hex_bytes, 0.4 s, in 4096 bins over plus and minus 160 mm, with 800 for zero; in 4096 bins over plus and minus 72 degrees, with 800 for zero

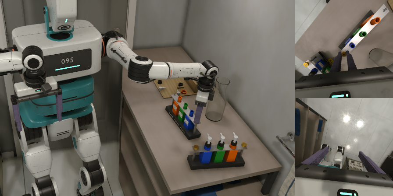R -297 831 956, 0 100 0, -87 0 -49, 128. L 322 976 1225, 0 100 0, 27 0 96, 20. Base. Camera 1088, 6 58 81, 100 -10 0

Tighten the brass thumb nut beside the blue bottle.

8008008008008008000008008008007FB7FB7FEED4800800800
